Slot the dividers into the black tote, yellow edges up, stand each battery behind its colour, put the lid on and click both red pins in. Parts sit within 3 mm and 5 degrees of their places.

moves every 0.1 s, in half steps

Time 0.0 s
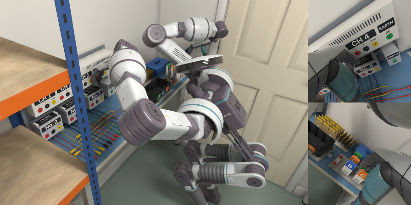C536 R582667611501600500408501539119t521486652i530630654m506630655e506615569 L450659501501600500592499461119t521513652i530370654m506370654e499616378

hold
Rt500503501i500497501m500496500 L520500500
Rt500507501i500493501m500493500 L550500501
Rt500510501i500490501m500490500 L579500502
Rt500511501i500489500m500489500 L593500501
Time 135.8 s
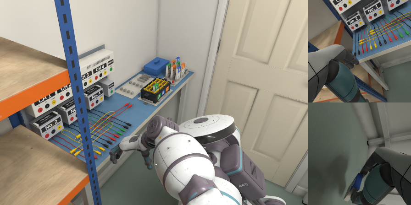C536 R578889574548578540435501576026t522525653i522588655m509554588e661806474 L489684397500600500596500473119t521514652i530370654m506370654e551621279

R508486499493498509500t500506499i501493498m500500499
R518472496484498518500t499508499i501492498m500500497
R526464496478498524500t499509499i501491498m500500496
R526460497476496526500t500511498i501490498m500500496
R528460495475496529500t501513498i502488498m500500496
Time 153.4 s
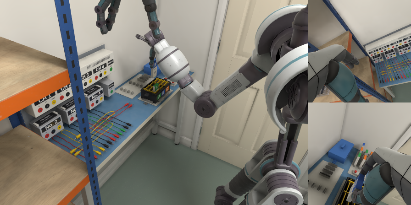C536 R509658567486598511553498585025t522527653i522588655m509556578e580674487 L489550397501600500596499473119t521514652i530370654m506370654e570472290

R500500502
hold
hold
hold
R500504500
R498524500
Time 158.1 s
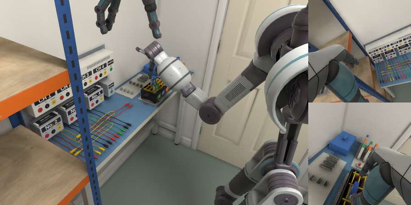C536 R509675566485598511554499584033t522521653i522595655m509554592e586678480 L489550397501600500596499473119t521514652i530370654m506370654e570472290

R500488500
hold
Rm500500501
hold
Rt500496501i500505501m499500506
Rt500486502i502517502m498505525
Rt500474501i505523501m497531551
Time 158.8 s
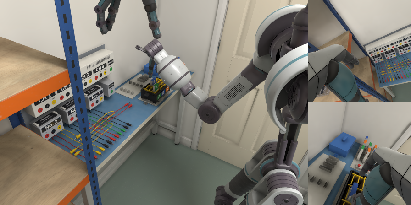C536 R509674566485598511554499584041t521517654i522601656m508554601e585678481 L489550397501600500596500473119t521514652i530370654m506370654e570472290

Rt500471498i505523499m498559553
Rt500478496i503516497m499570535
Rt500489497i504512497m499542513
Rm500523501
Rm500509500
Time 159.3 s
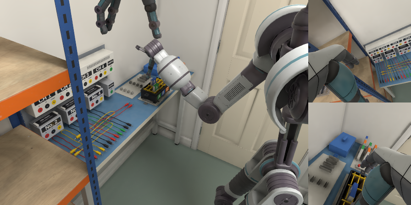C536 R509674566485598511554499584118t521487652i528628654m506622655e585678481 L489550397501600500596499473119t521514652i530370654m506370654e570472290

Ri501501500
hold
R502500504502494498500t500508502i500492502m500496500
R505498512504480496500t500512501i500489501m500492499
R510498517503470494500t500514502i500487501m500489500e545508530
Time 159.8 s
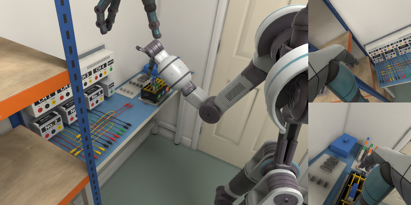C536 R509674567486598511548497587112t521493653i530623655m506626655e588679482 L489550397501600500596499473119t521514652i530370654m506370654e570472290

R512498521505464493500t500512500i500490500m500489500
R512498521505462493500t500511500i500490500m500489500
R510500521505462493500t500510500i500489500m500489500
R510496521505462493500t500510500i500490500m500489500
R510498521503462492500t500511500i500490500m500489500
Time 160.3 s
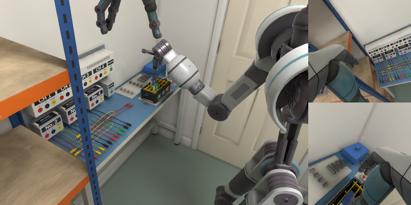C536 R512673573489599512517490598078t521510654i530606655m506609655e601680490 L489550397501600500596500473119t521514652i530370654m506370654e570472290

R510498521503464494500t500509500i500490500m500489500
R512498521505464493500t500509500i500489500m500489500
R512500521505462493500t500509500i500489500m500488500
R512498521505462493500t500509500i500488500m500488500
R512498521503462494500t500509500i500488500m500488500e556490541
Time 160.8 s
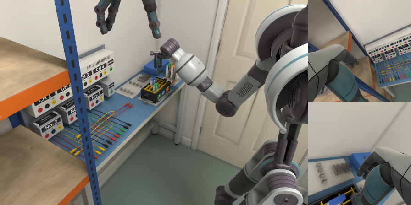C536 R515673579493599513482486597046t521524654i529590655m506591655e614680499 L489550397501600500596499473119t521514652i530370654m506370654e570472290

R512498521503462494500t500509500i500494500m500489500e556488543
R510498523503464494500t500510500i500494500m500495500e552486541
R510500521503464494500t500504500m500496500
R512498523505462493500t500504500m500498500
R514500525505462493500t500503499i500496499m500497499
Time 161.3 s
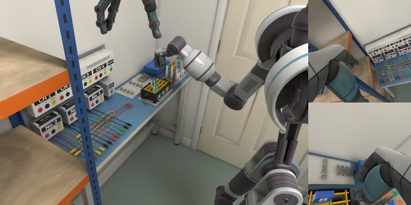C536 R518673585495599515450485585026t521534654i529580655m506581655e627675511 L489550397501600500596499473119t521514652i530370654m506370654e570472290

R515500527503464494500t500501500i500499500m500499500
R515500529503464494500t500502500
R517500534503462494500
R522500542503462494500t500501500
R529498555503466494500
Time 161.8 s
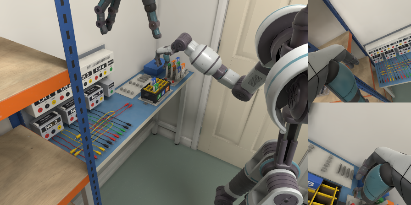C536 R522673593496598517424486563023t522537653i529579655m506580655e640667523 L489550397501600500596499473119t521514652i530370654m506370654e570472290

R539498575504474496500
R547500590502482498500
R552502597
R554502601
R554502599
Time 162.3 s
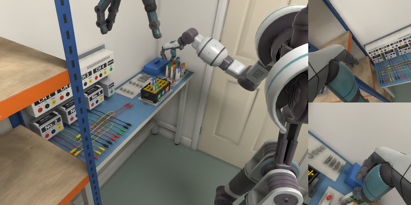C536 R534673616496598518415487551023t522537653i529579655m506580655e649657533 L489550397501600500596500473119t521514652i530370654m506370654e570472290

R554502599
R554504599
R554508599500502500500
R554510599
R553510593
